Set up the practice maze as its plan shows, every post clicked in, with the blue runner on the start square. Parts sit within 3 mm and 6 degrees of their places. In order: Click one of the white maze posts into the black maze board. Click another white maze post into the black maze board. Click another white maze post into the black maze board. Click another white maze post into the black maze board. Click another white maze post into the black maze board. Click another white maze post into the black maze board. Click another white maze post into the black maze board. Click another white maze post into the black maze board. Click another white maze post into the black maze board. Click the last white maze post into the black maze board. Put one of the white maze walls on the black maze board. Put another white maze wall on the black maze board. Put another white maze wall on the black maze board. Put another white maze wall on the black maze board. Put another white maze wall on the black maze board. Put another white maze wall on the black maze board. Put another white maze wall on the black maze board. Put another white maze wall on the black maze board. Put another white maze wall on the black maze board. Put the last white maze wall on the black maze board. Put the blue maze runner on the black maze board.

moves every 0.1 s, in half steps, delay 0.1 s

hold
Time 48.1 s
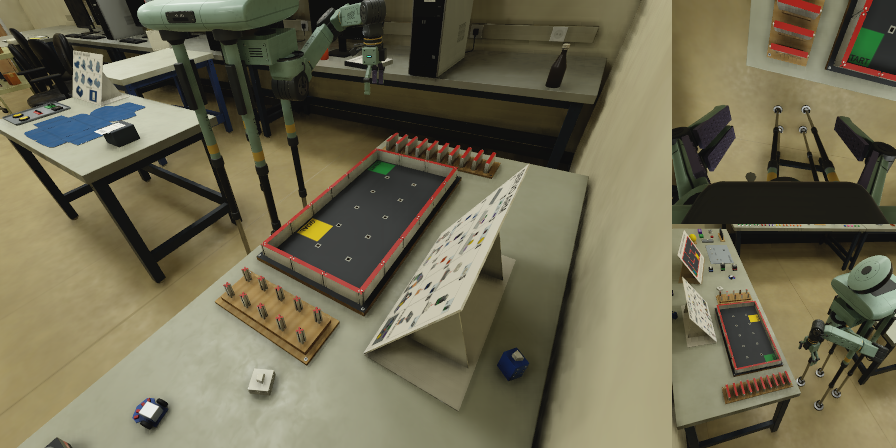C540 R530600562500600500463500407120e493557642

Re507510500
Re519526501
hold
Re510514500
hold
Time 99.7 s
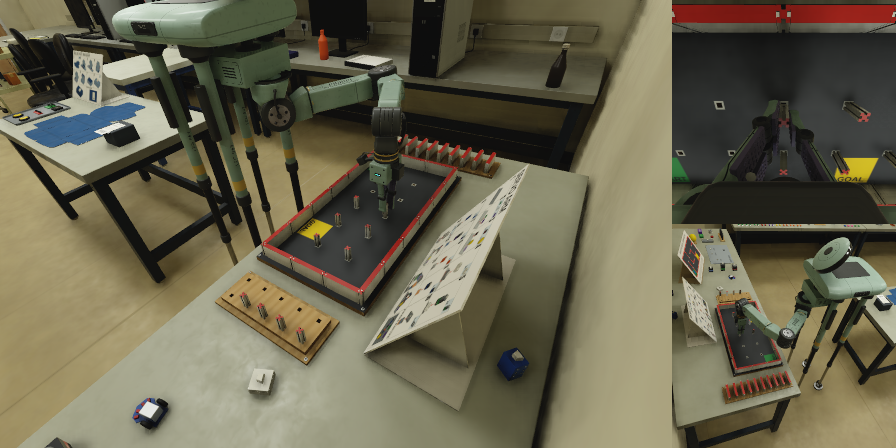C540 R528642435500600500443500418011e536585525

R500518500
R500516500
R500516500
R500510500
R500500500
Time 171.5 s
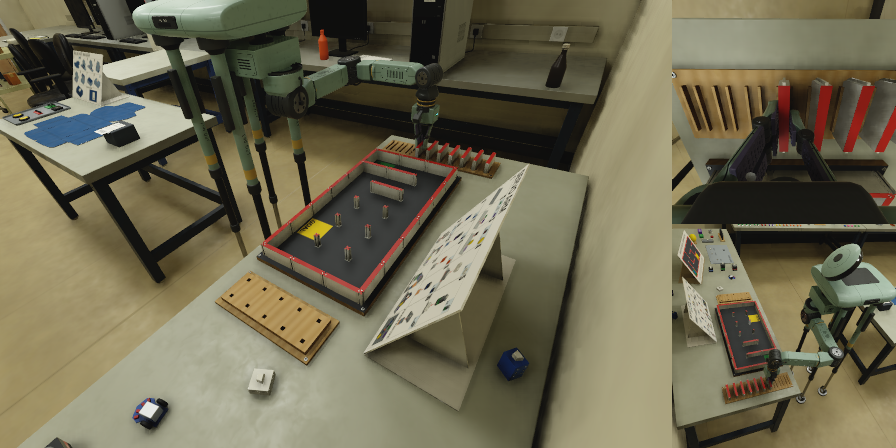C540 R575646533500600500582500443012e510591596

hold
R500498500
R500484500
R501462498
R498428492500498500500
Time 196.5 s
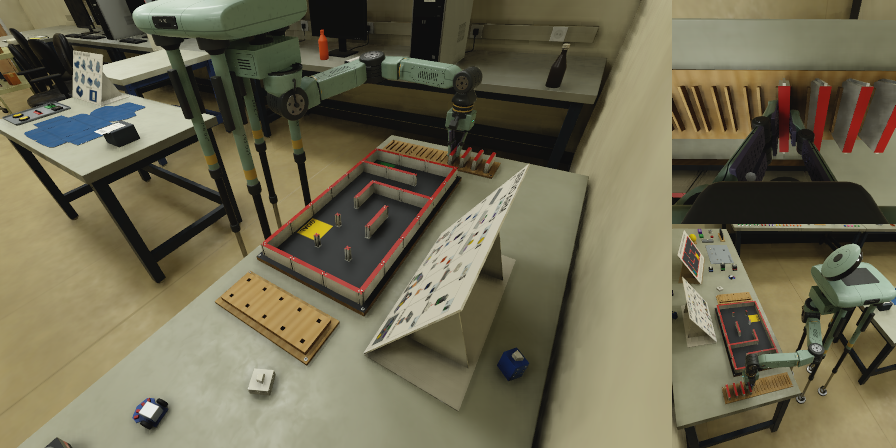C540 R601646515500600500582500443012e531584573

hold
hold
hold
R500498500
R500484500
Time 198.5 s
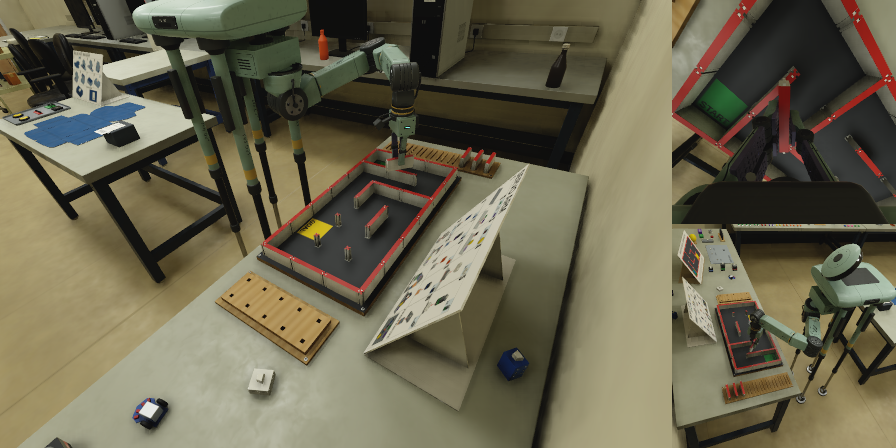C540 R542629475501600501518501402011e533572566

R388500423499544502500
R390502424499542502500
R388502423499544502500
R390500424499544502500
R387500421499544502500
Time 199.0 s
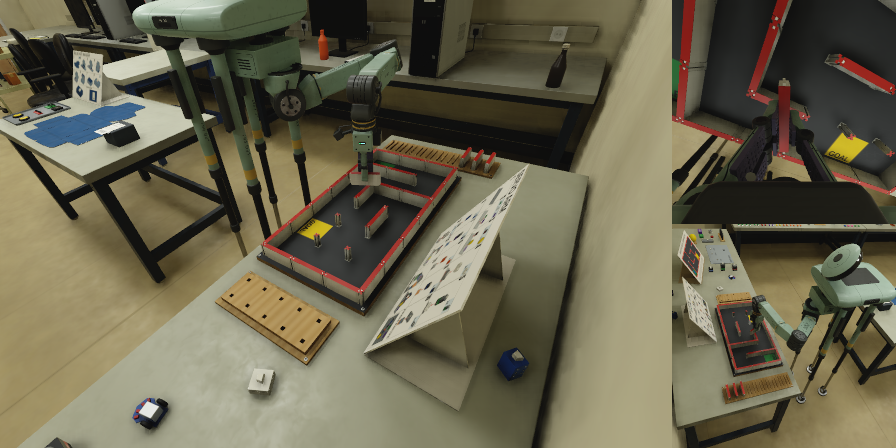C540 R513629455500600500478500402011e540571544

R390500424499542502500
R400500430499538502500
R411502438499534502500
R440510457500524500500
R468518476500512500500
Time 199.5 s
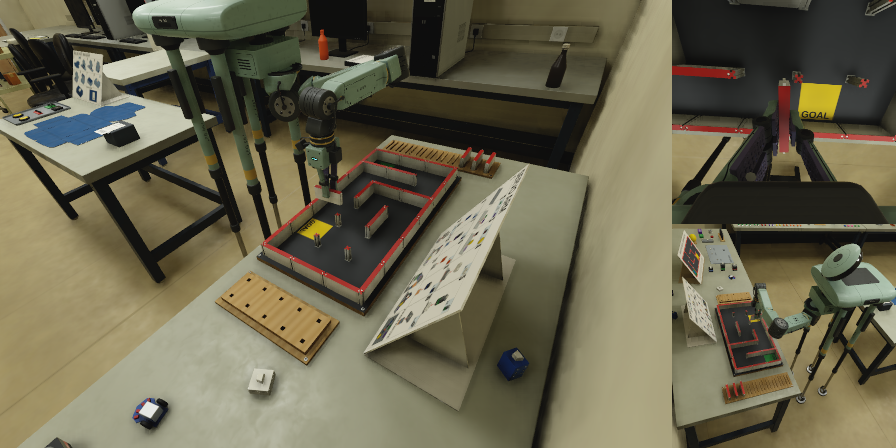C540 R487629437500600500446500416011e541569512

R489516491499504502500
hold
R500502500
hold
hold
R502508501
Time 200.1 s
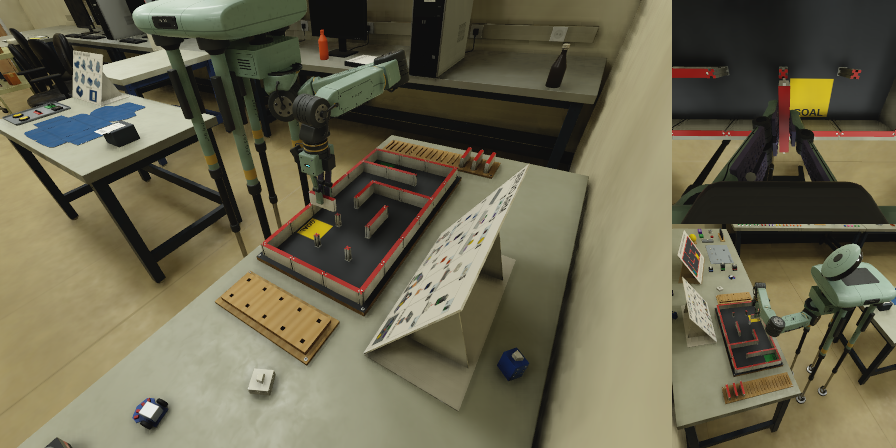C540 R484632435500600500443500418011e540570506

R502518501
R500526500
R500530500
R500536500
R500540500
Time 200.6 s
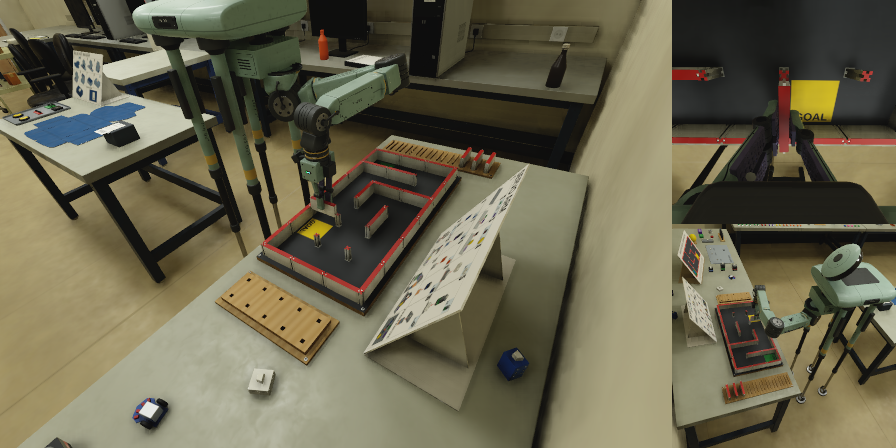C540 R484638435500600500443500418011e541572506

R501540498
R501532498
R501518498
hold
hold
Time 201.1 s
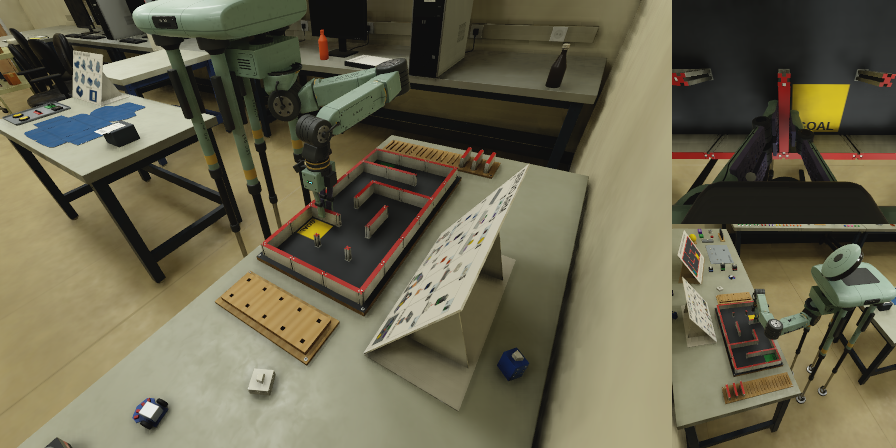C540 R484644435500600500443500418011e541576505

R501502498
hold
hold
hold
R500500500
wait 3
R500500500500500500514
hold
hold
R500500500
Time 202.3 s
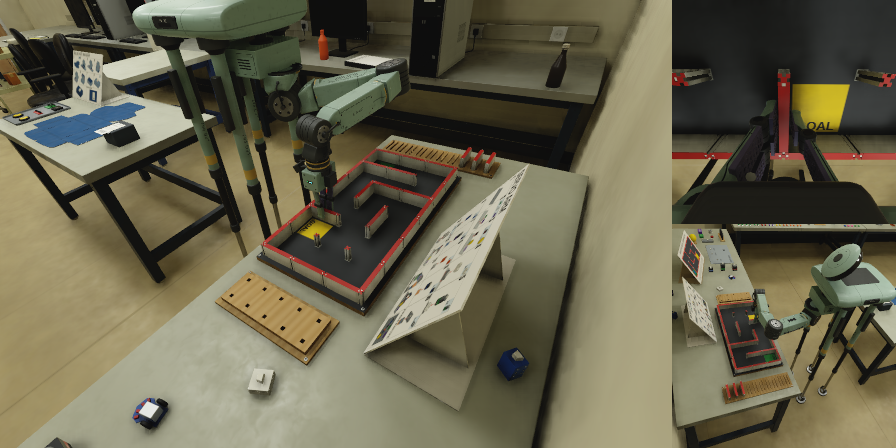C540 R484644435500600500443500418019e541576505

R500498500
R500486500
R504470501
R519446511500494500500
R542434523500486500500
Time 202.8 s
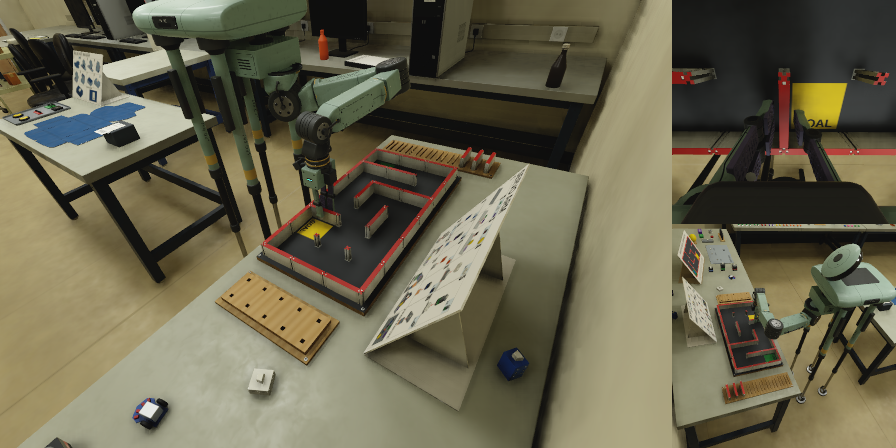C540 R484641435500600500443500418025e541574506

R574454545500474500500
R603484562500464500500
R615500570500460500500
R616500568500458500500
R617500569501456498500
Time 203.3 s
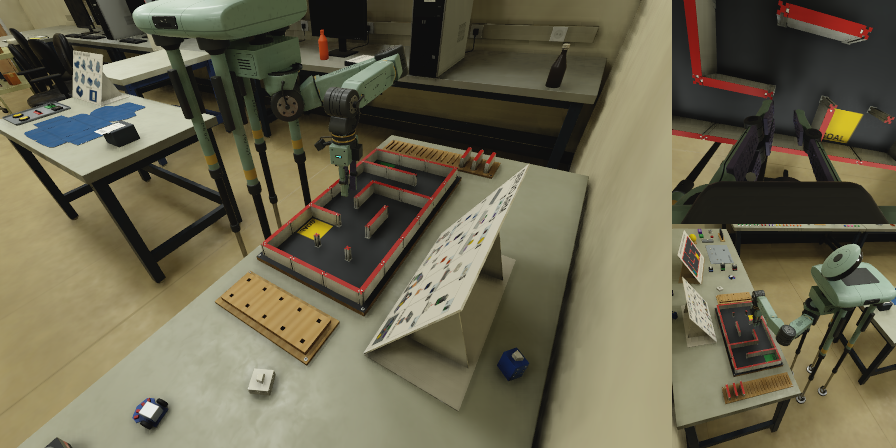C540 R505632447500600499465499406025e542571530

R615502570503458499500
R615502570503458499500
R617500569501458498500
R617500569501458498500
R615500570500458500500
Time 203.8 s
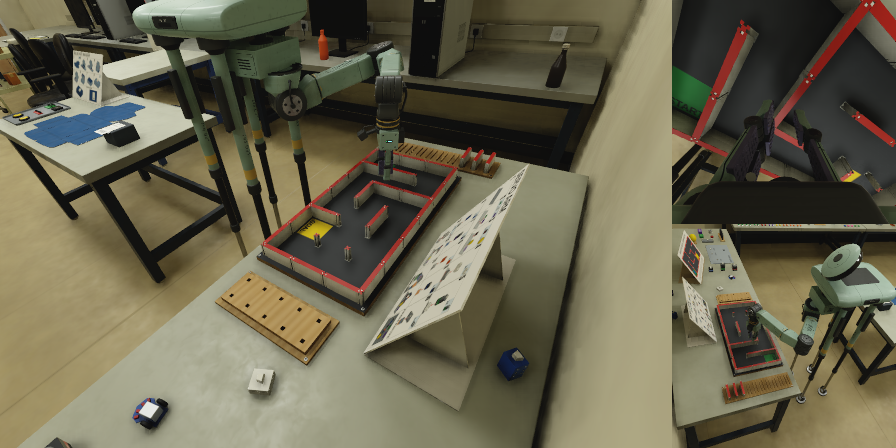C540 R536632466500600500504500400025e537573556

R615500570501458498500
R614500567501458498500
R616500568501458498500
R617500569501458498500
R616500568501458498500
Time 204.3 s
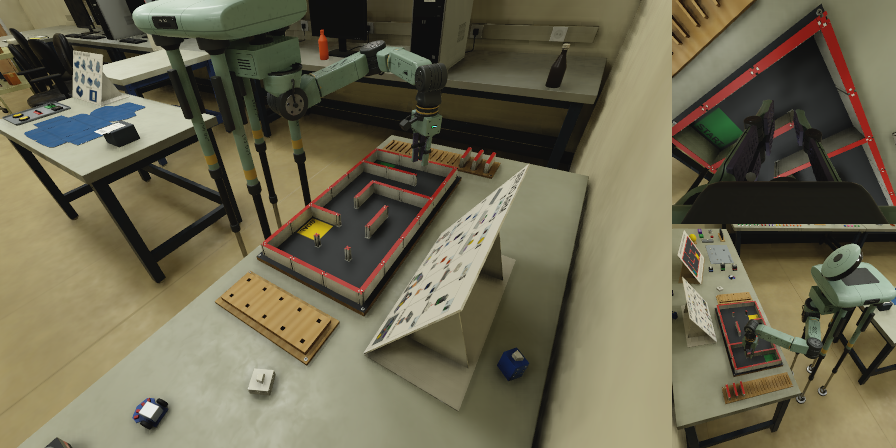C540 R566632484499600500541500409025e532575568

R616500568501458498500
R614500567499458497500
R615502565499458497500
R607508560501460498500
R589516550501468498500
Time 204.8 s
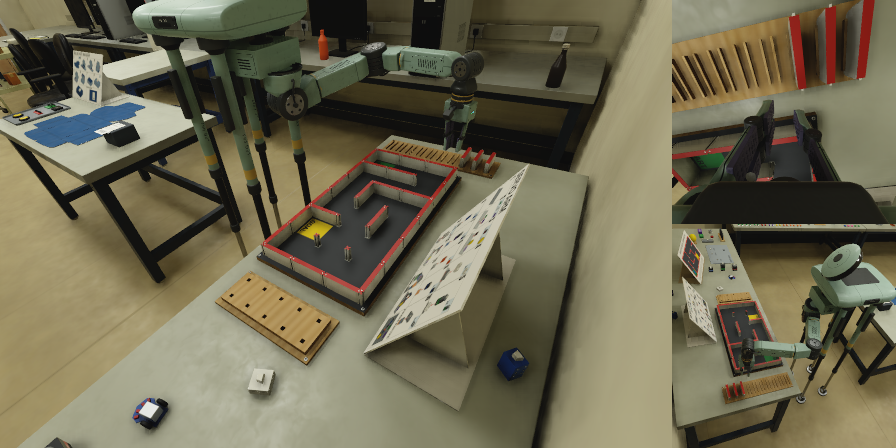C540 R597632502499600499573500431025e533576566

R555526530502482497500
R523530508
R506522499
hold
hold
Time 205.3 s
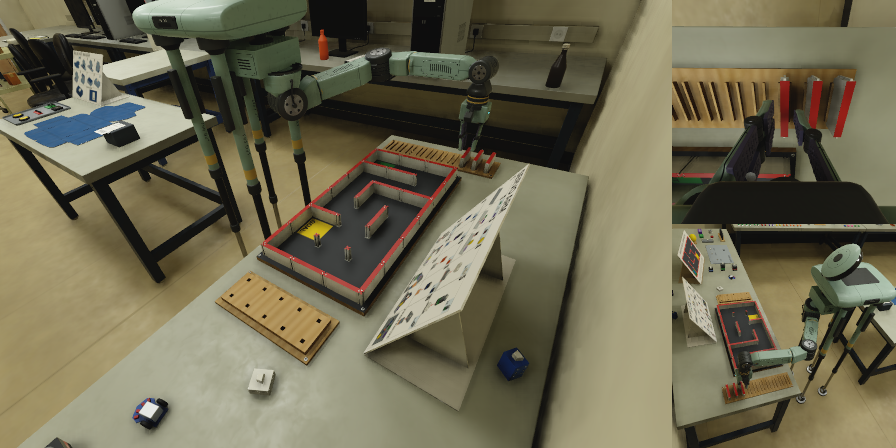C540 R610638510499600500582500443025e536580562

R499502497
R501516498
R501530498
R501536498
R501534498500500500475
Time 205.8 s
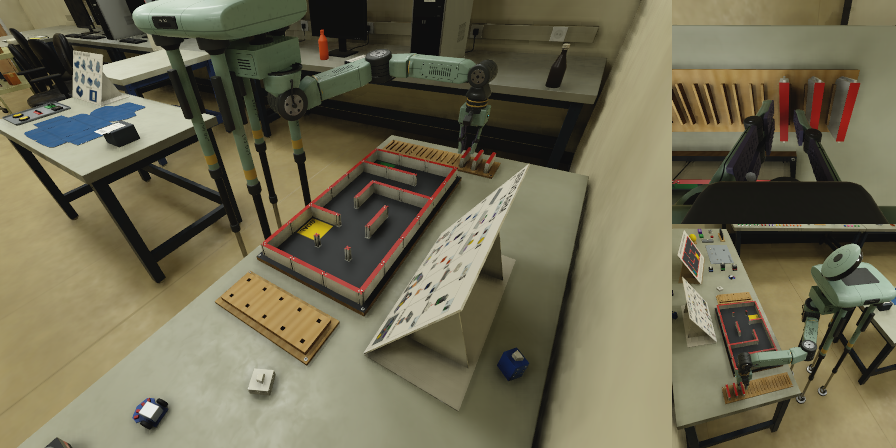C540 R610641510500600500582500443025e536581562

R500520500
hold
hold
hold
hold
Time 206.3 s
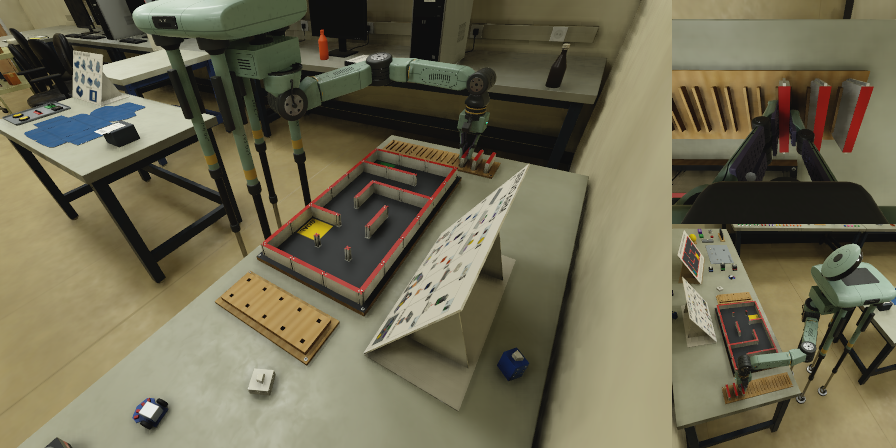C540 R610646509500600500582500443012e536584562

hold
hold
R500498500
R500482500
R498462499
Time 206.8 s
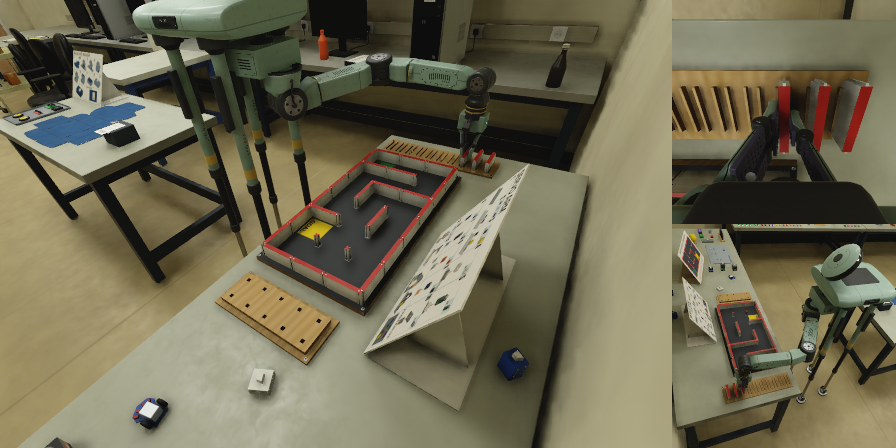C540 R610646509500600500582500443011e536584562

R493428493500502500500
R478410483500506500500
R445430453500522500500
R412472427499538502500
R396496411501546503500
